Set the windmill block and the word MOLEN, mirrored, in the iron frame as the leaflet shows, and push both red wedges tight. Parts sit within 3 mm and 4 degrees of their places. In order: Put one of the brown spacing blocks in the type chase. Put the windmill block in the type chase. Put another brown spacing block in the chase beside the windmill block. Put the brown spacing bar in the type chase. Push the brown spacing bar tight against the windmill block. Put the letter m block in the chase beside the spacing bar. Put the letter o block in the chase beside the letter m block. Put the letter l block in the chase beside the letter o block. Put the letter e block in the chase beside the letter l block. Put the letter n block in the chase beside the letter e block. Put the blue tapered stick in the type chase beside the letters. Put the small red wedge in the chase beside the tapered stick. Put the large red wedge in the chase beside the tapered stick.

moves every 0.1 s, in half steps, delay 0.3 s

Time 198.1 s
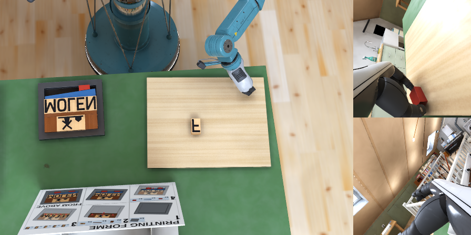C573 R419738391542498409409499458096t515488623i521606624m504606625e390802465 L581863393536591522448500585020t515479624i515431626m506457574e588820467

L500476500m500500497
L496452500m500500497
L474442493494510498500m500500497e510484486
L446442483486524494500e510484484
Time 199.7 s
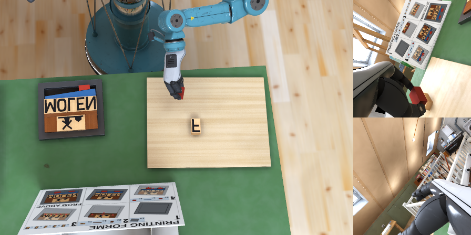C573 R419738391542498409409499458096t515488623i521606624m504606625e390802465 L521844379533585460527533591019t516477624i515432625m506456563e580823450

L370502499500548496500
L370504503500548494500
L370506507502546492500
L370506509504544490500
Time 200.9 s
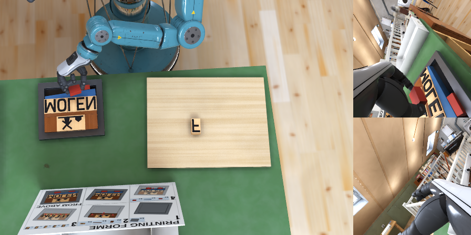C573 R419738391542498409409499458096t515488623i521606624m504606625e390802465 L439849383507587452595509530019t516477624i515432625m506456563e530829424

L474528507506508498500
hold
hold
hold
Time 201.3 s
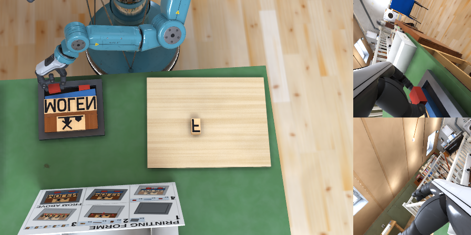C573 R419738391542498409409499458096t515488623i521606624m504606625e390802465 L424856387506590457599500514019t516477624i515432625m506456563e515825422

L500512504500504500500t499487498m500499500
L502520506500506498500
L502524506
L500520502
L500514496
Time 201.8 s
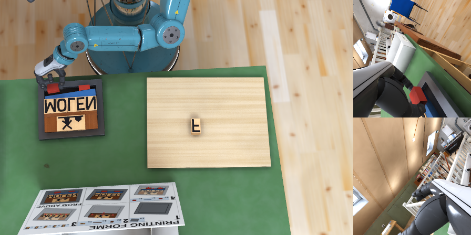C573 R419738391542498409409499458096t515488623i521606624m504606625e390802465 L423857387505591458599500513019t515477624i515432625m506455563e514826423

L500506494t502487497
L502504494
L500504498
L500512500e504498498
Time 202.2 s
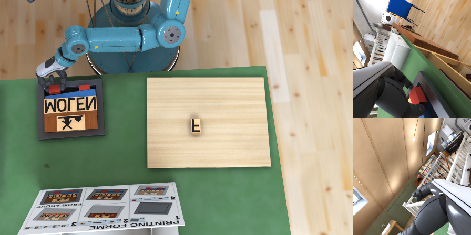C573 R419738391542498409409499458096t515488623i521606624m504606625e390802465 L424862388505590458599500511019t514477625i515432625m506455563e515827424

L500518500
L500516500
L500514504
hold
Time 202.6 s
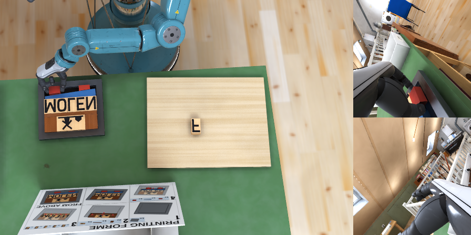C573 R419738391542498409409499458096t515488623i521606624m504606625e390802465 L424863387505591458599500511019t515477624i515431625m506455563e515826424

hold
L500502500
hold
L502502500
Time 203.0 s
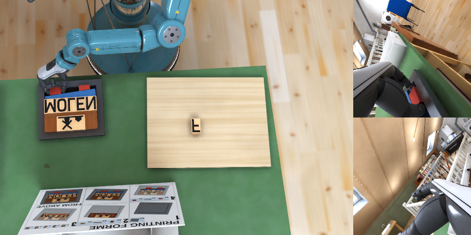C573 R419738391542498409409499458096t515488623i521606624m504606625e390802465 L424866387505590458599500511019t515477624i515431625m506455563e515827424

L508502502
L514502502
L516502502
L514502502
L510502502500500500500
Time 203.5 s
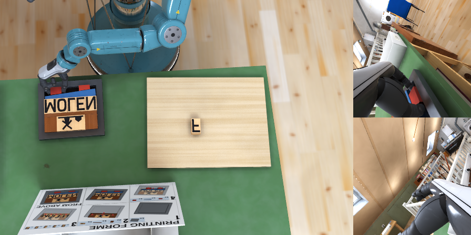C573 R419738391542498409409499458096t515488623i521606624m504606625e390802465 L424866388505590458599500511019t515477624i515431625m506455563e516827424

L506502500
L504502500
hold
hold
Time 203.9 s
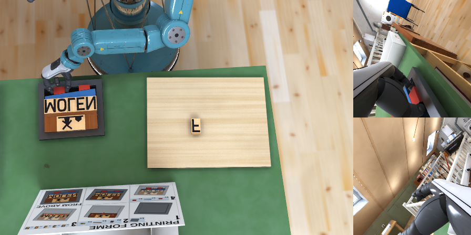C573 R419738391542498409409499458096t515488623i521606624m504606625e390802465 L427866388505590458599500511019t515477624i515431625m506455563e518828424

hold
L498500500t501494499i501507499
Lt501500500i500501500
Lt500501500i500499500
Lt500501500i500498500
Lt500502500i500498500
L500496500t500502500i500497500
L500476500t500505500i500495500m500501504
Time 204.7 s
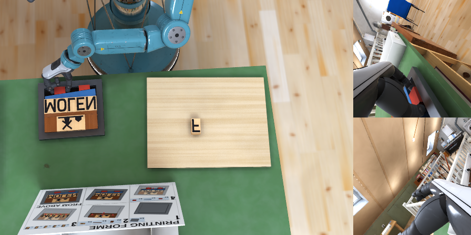C573 R419738391542498409409499458096t515488623i521606624m504606625e390802465 L427866388505590458599500511022t515479624i514430626m506455563e519828424

L500454502t500503500m500502507
L504436518496500506500m500502507
L513424536492500514500i501499500m500500506
L521416555487500522500m500500505
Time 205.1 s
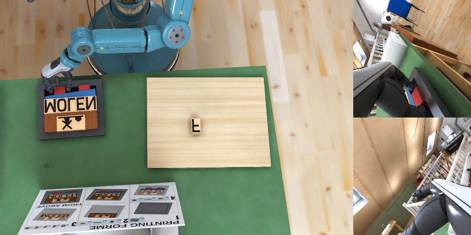C573 R419738391542498409409499458096t515488623i521606624m504606625e390802465 L427862388505590458599500511027t515482624i514425626m506455565e519827424

L526414571483500526500
L528420579483500526500
L526432575483498526500
L522456565485498522500
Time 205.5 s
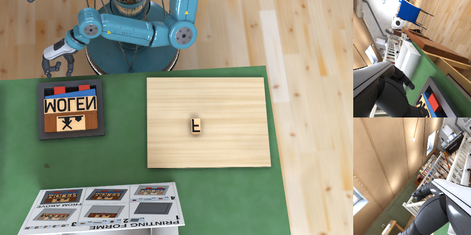C573 R419738391543498410410499457096t515488623i521606624m504606625e390802465 L430846397494587451599513510028t514483624i515424626m506457573e524828424

L517480552486500518500
L511494528
L502498510
L498500500500500500500
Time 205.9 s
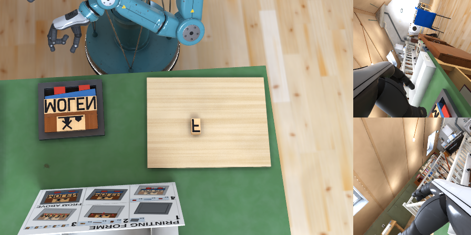C573 R419738391543498410410499457096t515488623i521606624m504606625e390802465 L435833411479578441594532508028t515483624i515424626m506457574e531833430

hold
hold
hold
L500500500
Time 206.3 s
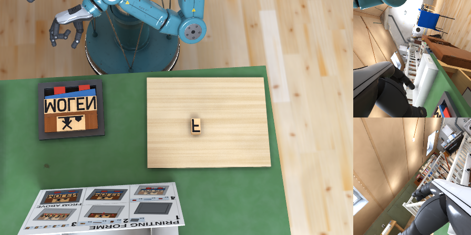C573 R419738391542498409409499458096t515488623i521606624m504606625e390802465 L435832414477576439594534507028t515483624i515424626m506457574e533835432

hold
hold
hold
hold
